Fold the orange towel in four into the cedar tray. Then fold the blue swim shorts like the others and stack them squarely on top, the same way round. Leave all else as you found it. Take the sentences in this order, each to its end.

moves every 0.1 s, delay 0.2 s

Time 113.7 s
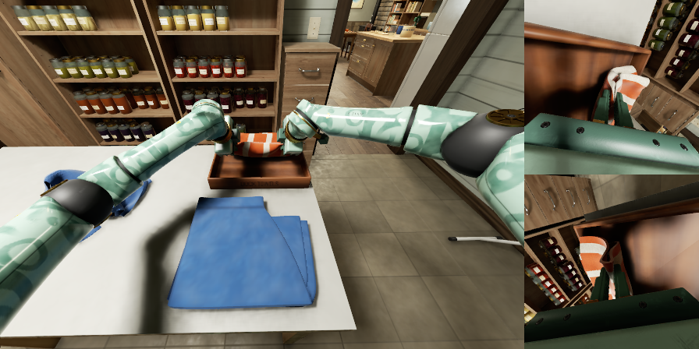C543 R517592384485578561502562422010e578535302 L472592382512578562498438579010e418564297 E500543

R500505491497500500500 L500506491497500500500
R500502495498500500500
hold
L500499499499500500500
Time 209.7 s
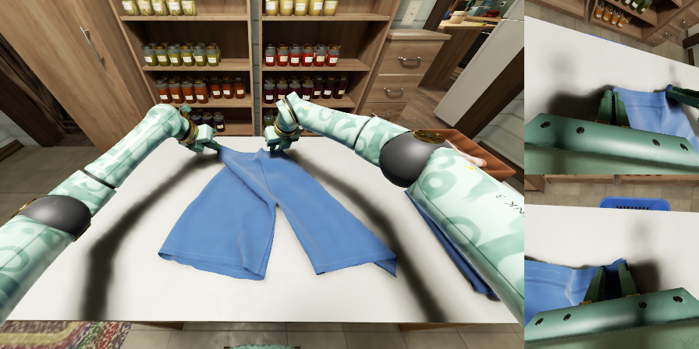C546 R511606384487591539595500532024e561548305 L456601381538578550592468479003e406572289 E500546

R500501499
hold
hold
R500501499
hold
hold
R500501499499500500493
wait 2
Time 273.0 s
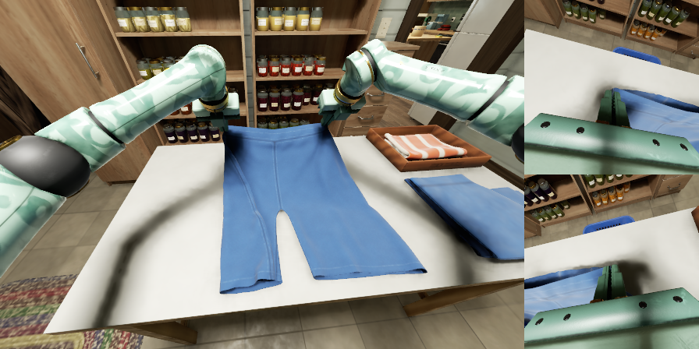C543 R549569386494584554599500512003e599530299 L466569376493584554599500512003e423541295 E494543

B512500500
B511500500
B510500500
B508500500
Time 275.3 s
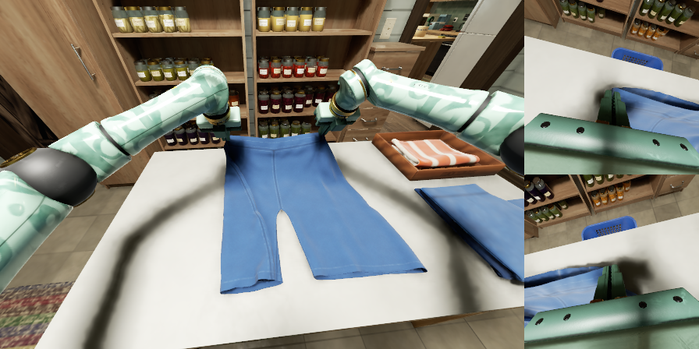C543 R549579386494585553599500511003e599535301 L467579377494585553599501511003e423547295 E494543

R500526501 L499526503499501500500
R500526502499500500500 L500525504499500500500
R500525504 L500525505499500500500
R499524506499500500500 L500524507
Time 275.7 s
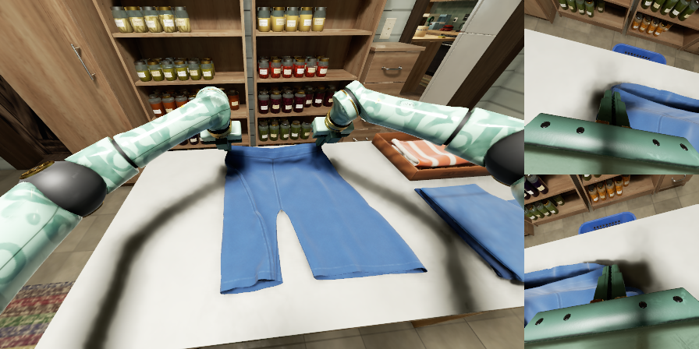C543 R549589386495586551600500510003e598540301 L466589378495585552599500510003e424553295 E494543

R499522508 L499523507
R499519508 L500519507500500499500
R500514506 L500514505
R500509504500500499500 L499509503500500500500
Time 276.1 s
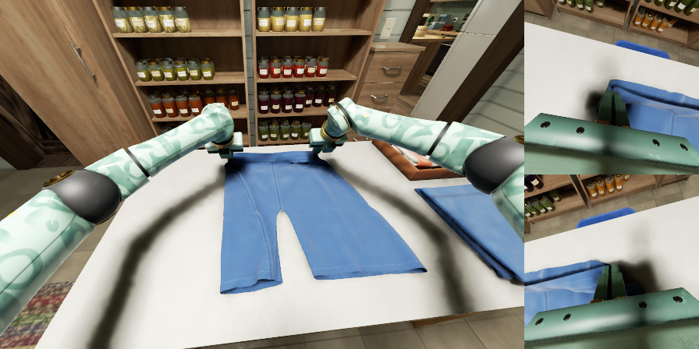C543 R549601389495586550600500510003e594546303 L466601381495586550600500510003e427557295 E494543

L500504501
L500501500
R501499499
hold
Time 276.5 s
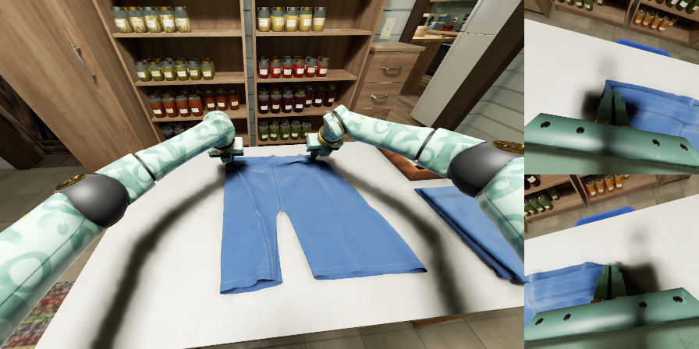C543 R549605391495587550599500510003e592548304 L466605383495586550600500510003e430559295 E494543

hold
hold
hold
L500499500
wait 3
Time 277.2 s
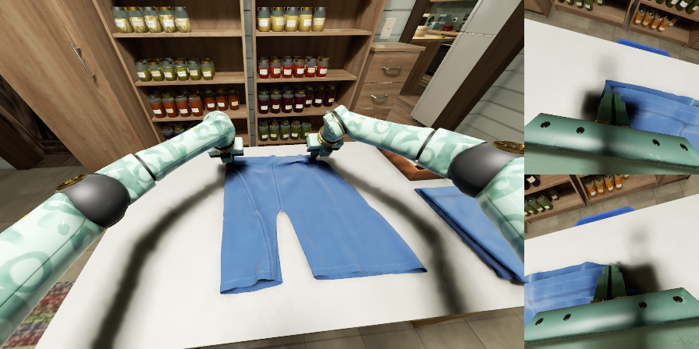C543 R549606391495587550600500510003e592548304 L466606383495586550600500510003e430559295 E494543

R500500501501500500500
R499500504
R499501506503500501500
R499502507504500501500
R500503507504500500500
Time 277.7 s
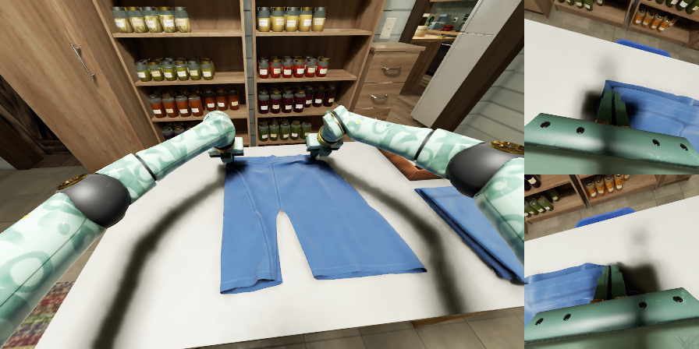C543 R549606392495586550600500510003e591549304 L466606383495586550600500510003e430559295 E494543

R500502506503500500500
R500501505
R500500503502500500500
hold
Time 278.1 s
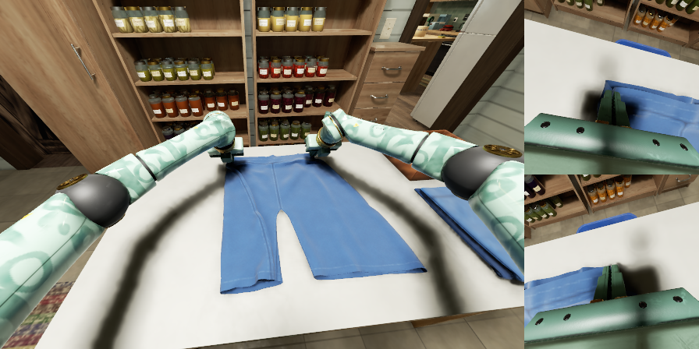C543 R549607395494584555600500510003e590550304 L466606383495586550600500510003e430559295 E494543

R500499500
hold
hold
R502499500500500500510
R504499500500500500517
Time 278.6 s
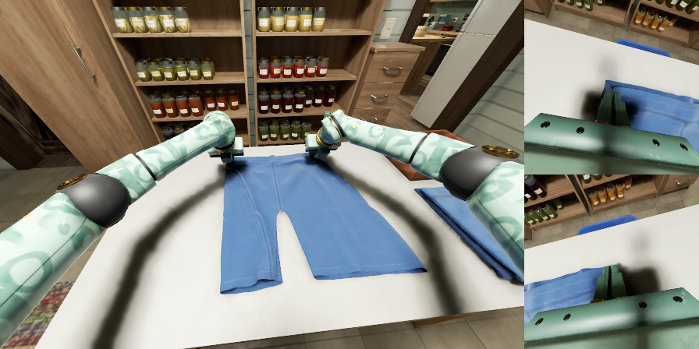C543 R548607396494583556600500510003e590551304 L466606383495586550600500510003e430559295 E494543

R506499500
R505498500500500500510
R505498500
R505498500
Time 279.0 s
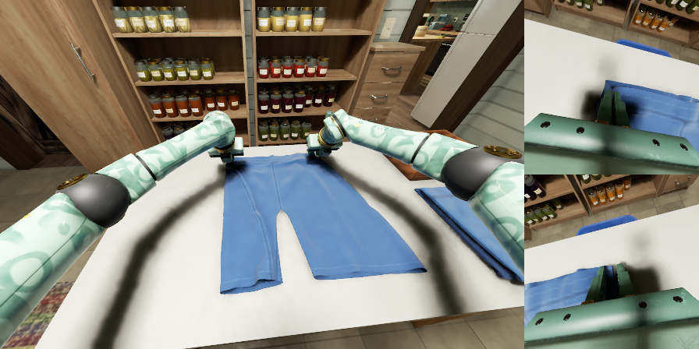C543 R550607396494583556600500510030e591551304 L466606383495586550600500510003e430559295 E494543

hold
hold
hold
R503488499498500500500
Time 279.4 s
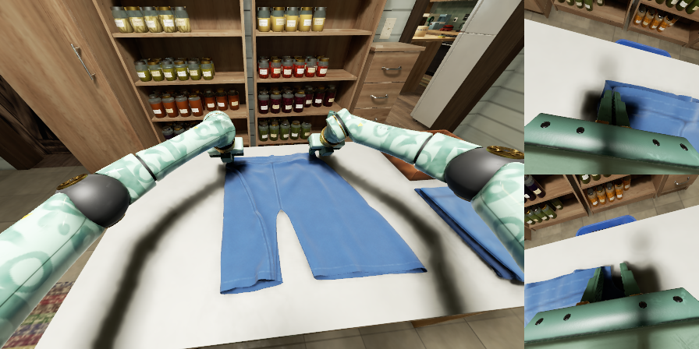C543 R552607396494583556600500510030e591551304 L466606383495586550600500510003e430559295 E494543

R505477498496500500500
R504471496494500499500
R501474492492500499500
R496478484492500499500
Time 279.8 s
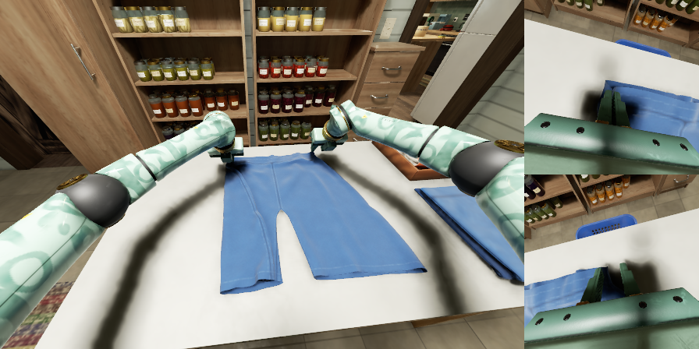C543 R553602396494584553600500510030e592548304 L466606383495586550600500510003e430559295 E494543

R491483476492500499500
R486486467492500499500
R483487460492500500497
R479489454493500500500
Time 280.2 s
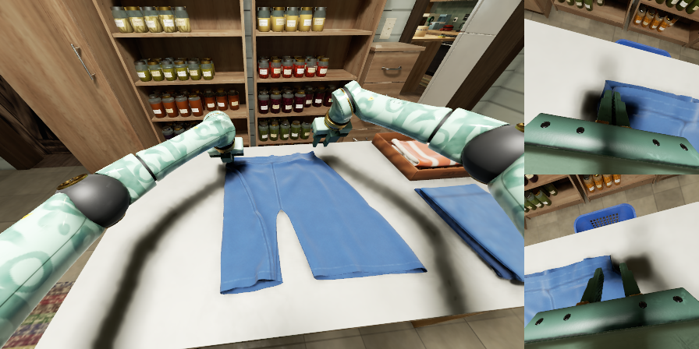C543 R551592389496590543600500510030e592541304 L466606383495586550600500510003e430559295 E494543

R477491449492500499500
R475493446492500499500
R474494446492500499500
R475496446492500499500
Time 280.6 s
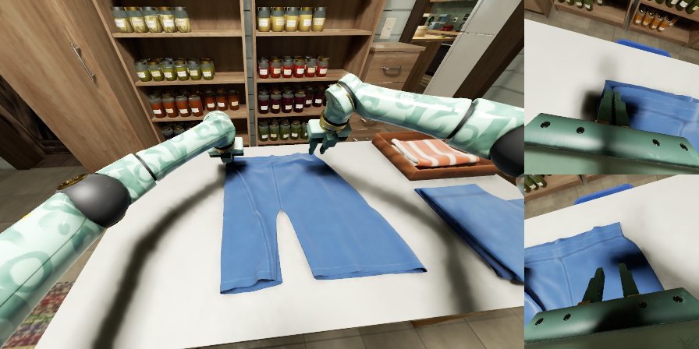C543 R542588369497594533600500510027e597536302 L466606383495586550600500510003e430559295 E494543

R475497448492500499500
R476498451492500500500
R476499454492500500500
R476500455492500499500e489494505
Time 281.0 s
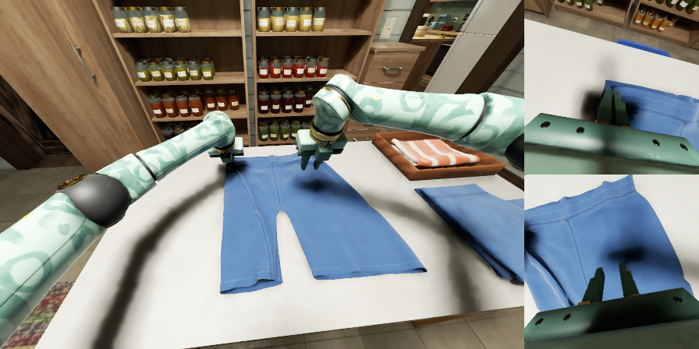C543 R532586348498597524600500510027e598532301 L466606383495586550600500510003e430559295 E494543

R474502455493500499500
R472503455493500500500
R472504455493500500497
R472504455493500499500
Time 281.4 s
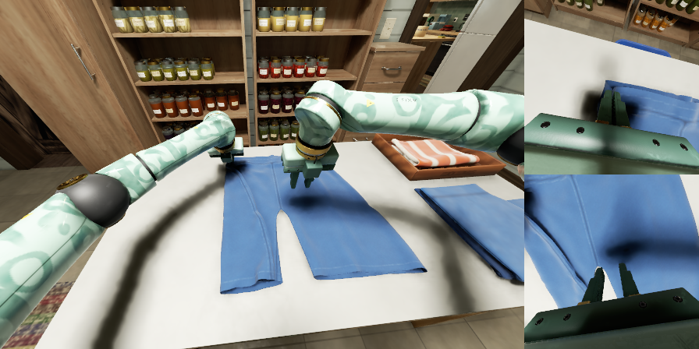C543 R522587329499599514600500510027e594530302 L466606383495586550600500510003e430559295 E494543

R473505456493500499500
R474507458493500500500
R477508459493500500500
R479509461493500500500
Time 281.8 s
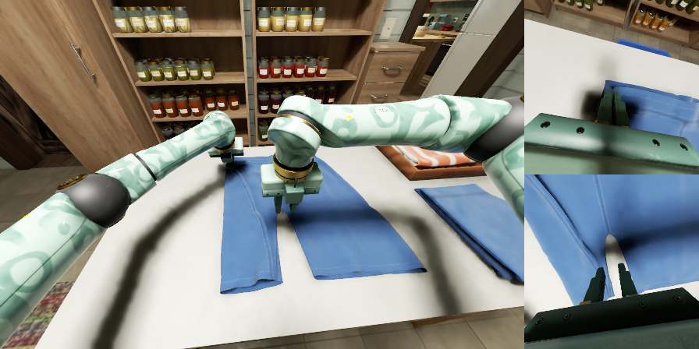C543 R511589311500600505600499510024e585532306 L466606383495586550600500510003e430559295 E494543

R482510464493500500500
R487513469494500500500
R492515476495500500500
R495515483
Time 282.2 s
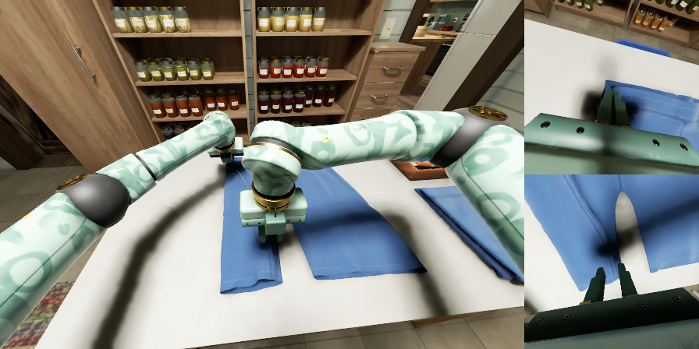C543 R503593295501600495600500509024e575537309 L466606383495586550600500510003e430559295 E494543

R497514489
R499509494499500500500
hold
hold
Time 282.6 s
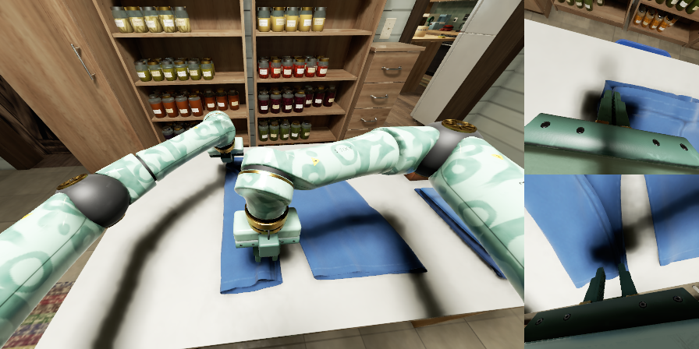C543 R501599289501600492600500509024e572542310 L466606383495586550600500510003e430559295 E494543

hold
R500504498
R500509497
R499512496
R499511497
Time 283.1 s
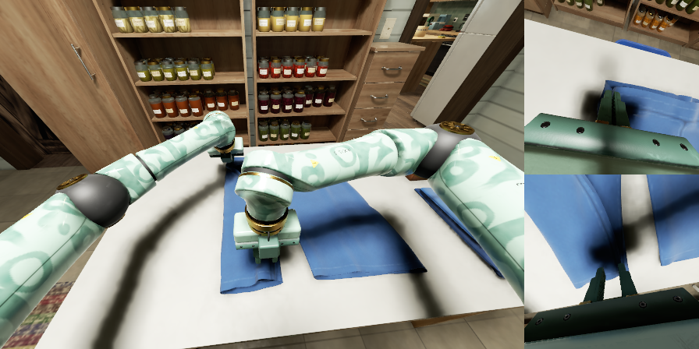C543 R501600289501600491600500509024e572544310 L466606383495586550600500510003e430559295 E494543

R500511496
R500510497501499500500
R500506498
hold
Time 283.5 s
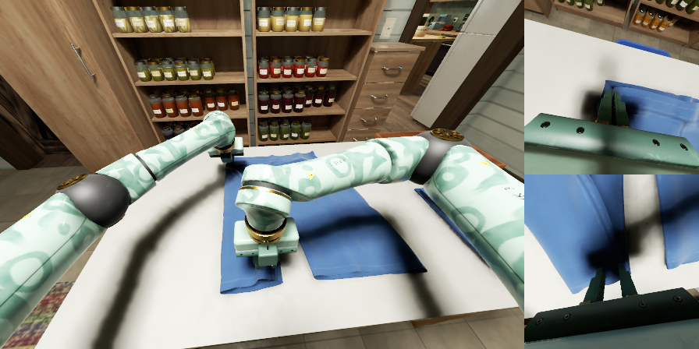C543 R501605287501600491600500509024e571547310 L466606383495586550600500510003e430559295 E494543

R500500499
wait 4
R500501500
R500502500
R500502499
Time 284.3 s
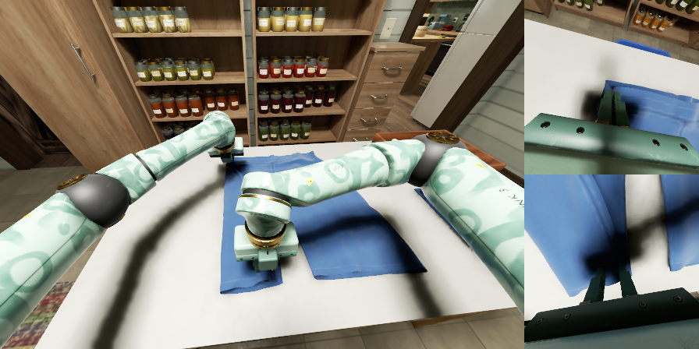C543 R501607287501600492599500510024e571548310 L466606383495586550600500510003e430559295 E494543

R500501499
R500501499
R500502500
R500502500
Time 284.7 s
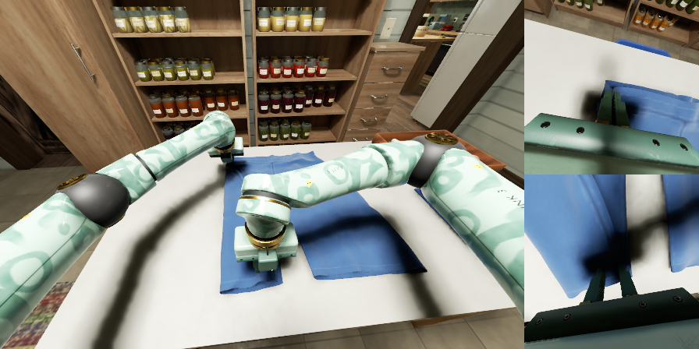C543 R501608287501600492599500510024e570548310 L466606383495586550600500510003e430559295 E494543

hold
R500500499
hold
hold
hold
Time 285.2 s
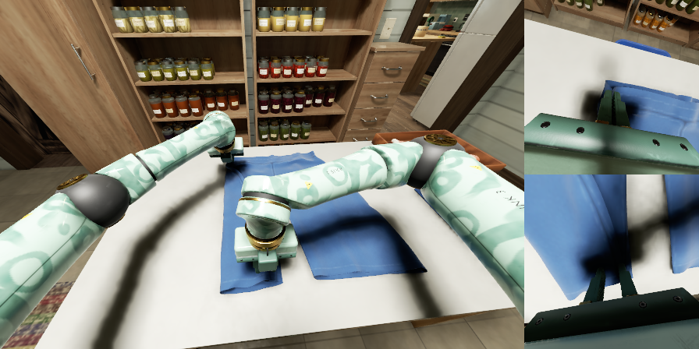C543 R501609287501600492599500510024e571549310 L466606383495586550600500510003e430559295 E494543

R500500499500500500495
hold
R500501500500500500494
R500502500
R501502500500500500496
hold
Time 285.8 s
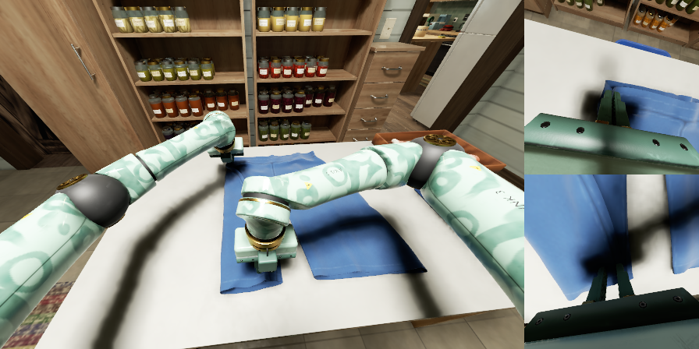C543 R501609287501600492599500510018e570549310 L466606383495586550600500510003e430559295 E494543

hold
R500502499
hold
hold
R501501499500500500494
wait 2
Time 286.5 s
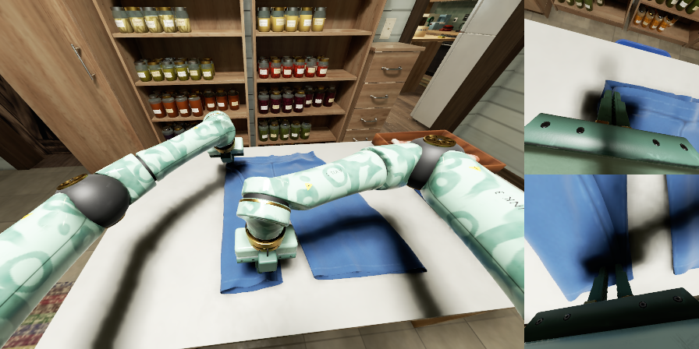C543 R501609287501600492599500510015e571549310 L466606383495586550600500510003e430559295 E494543

hold
R500502500
R500502500500500500497
hold
R501501499500500499506
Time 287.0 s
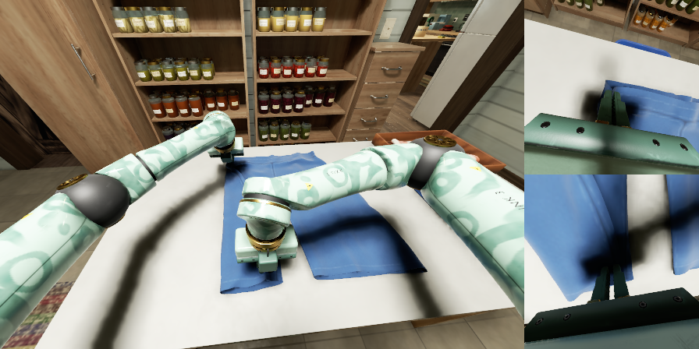C543 R501609287500600492599500510002e571549310 L466606383495586550600500510003e430559295 E494543

R501501499500500499495
hold
R500502499
hold
